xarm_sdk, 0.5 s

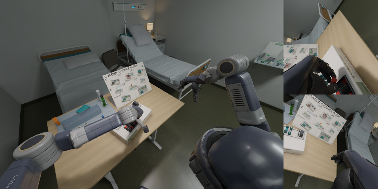R 381 -450 1159, 0 0 -100, 100 0 0, 96, tips 15 -12 123, 21 106 124, 4 106 125, -13 107 122, -28 104 102. L 479 -169 968, 30 17 -94, -48 88 0, 8, tips 16 -33 124, 23 -57 125, 6 -55 125, -11 -43 56, -22 -42 51. Base. Head -26 40. Camera 110 -39 1514, 68 -33 -65, -44 -90 0
right.set_servo_cartesian([380.6, -450.3, 1158.6, -179.9, -0.1, 90.0])
right.set_gripper_position(850)
right.move_thumb(14.9, -12.0, 123.1)
right.move_index(21.1, 105.6, 124.2)
right.move_middle(3.9, 106.3, 125.3)
right.move_ring(-12.6, 106.7, 121.6)
right.move_little(-28.1, 104.3, 102.2)
left.set_servo_cartesian([479.3, -169.5, 968.2, 179.8, 19.8, -151.3])
left.set_gripper_position(69)
left.move_thumb(15.5, -33.4, 124.3)
left.move_index(23.4, -57.0, 125.2)
left.move_middle(6.2, -55.4, 125.0)
left.move_ring(-10.5, -42.6, 56.0)
left.move_little(-22.0, -41.7, 50.9)
base.move(0.0, 0.0, 0.0)
head.move(-25.8, 40.4)

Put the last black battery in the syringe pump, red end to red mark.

right.set_servo_cartesian([380.5, -450.3, 1158.6, -179.9, 0.0, 90.0])
left.set_servo_cartesian([478.0, -171.4, 947.4, 180.4, 21.5, -152.0])
left.set_gripper_position(0)
left.move_thumb(16.0, -46.9, 119.7)
left.move_index(22.8, -50.8, 122.8)
left.move_middle(5.4, -48.5, 121.9)
left.move_ring(-10.8, -42.8, 55.8)
left.move_little(-21.3, -40.8, 51.5)
base.move(-0.2, -0.1, 0.0)
